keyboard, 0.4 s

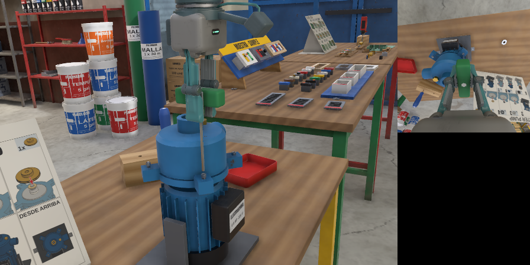R -4 139 533, -3 100 0, -56 -1 -83, 20. Base. Camera 451, -2 31 95, 100 5 0

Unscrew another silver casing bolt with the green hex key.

> a1 e51 x9
